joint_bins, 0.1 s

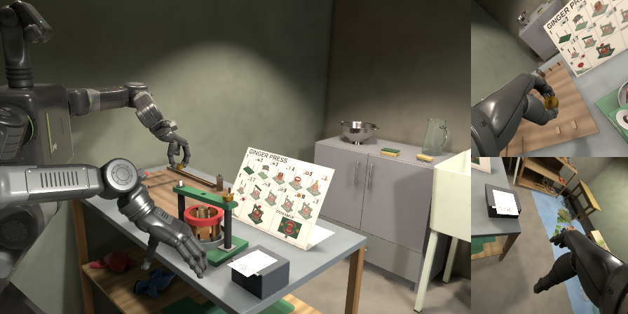R joints 66 89 -76 122 -126 57 -125, 401 -404 990, 0 0 -100, 99 -17 0, 96, tips 15 -12 123, 21 106 124, 4 106 125, -13 107 122, -28 104 102. L joints 91 50 -97 129 54 -102 118, 405 222 1015, 0 -1 -100, -76 -65 0, 25, tips 15 -27 124, 24 -66 125, 6 -67 125, -11 -42 56, -22 -41 51. Torso joints 359. Base. Camera 435 -1117 1434, 13 95 -28, 99 -13 1

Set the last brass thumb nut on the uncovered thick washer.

129 128 128 128 128 128 128 255 128 128 128 128 128 128 128 128 128 128 128 128 128 128 128 139 103 121 113 150 124 153 26 128 128 128 128 128 128 128 128 128 128 128 128 128 128 128 128 128 128 128
